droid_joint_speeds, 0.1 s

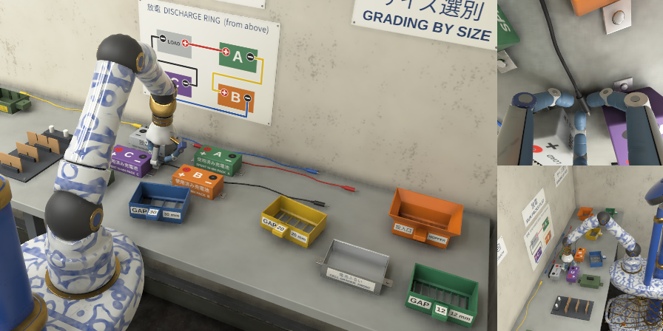R joints -4 34 6 99 2 44 -124, 541 87 854, 5 11 -99, -66 75 5, 22, tips 0 -19 132, 17 10 132, -17 10 132. Torso joints 473. Base. Camera -572 -617 1690, 79 30 -54, 39 -92 6

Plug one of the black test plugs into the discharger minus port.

[-0.01, 0.02, 0.00, 0.03, 0.00, -0.06, 0.01, 0.84, 0.000, 0.000, 0.000, 0.000, 0.000, 0.000, 0.000, 0.000, 0.000, 0.000, 0.000, 0.000, 0.00]
